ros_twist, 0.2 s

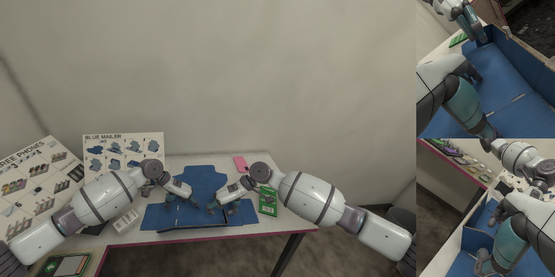R 600 -58 48, -5 25 -97, -16 96 25, 33, tips 24 21 137, 24 95 139, 8 54 93. L 657 112 17, 0 0 -100, -2 100 0, 85, tips 22 14 150, 21 -129 153, 8 -55 93. Base. Head -1 31. Camera 188 -1 674, 86 -1 -52, -1 -100 0

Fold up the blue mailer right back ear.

right_twist: {linear: {x: -0.024, y: -0.083, z: 0.128}, angular: {x: 0.28, y: 0.06, z: -0.23}}
right_gripper: {position: 0.033}
right_thumb: {thumb_x: 0.000, thumb_y: 0.000, thumb_z: 0.000}
right_index: {index_x: 0.000, index_y: 0.000, index_z: 0.000}
right_middle: {middle_x: 0.000, middle_y: 0.000, middle_z: 0.000}
left_twist: {linear: {x: 0.000, y: 0.000, z: 0.000}, angular: {x: 0.00, y: 0.00, z: 0.00}}
left_gripper: {position: 0.070}
left_thumb: {thumb_x: 0.000, thumb_y: 0.000, thumb_z: 0.000}
left_index: {index_x: 0.000, index_y: 0.000, index_z: 0.000}
left_middle: {middle_x: 0.000, middle_y: 0.000, middle_z: 0.000}
cmd_vel: {linear: {x: 0.000, y: 0.000}, angular: {z: 0.00}}
head: {pan: 0.00, tilt: 0.00}
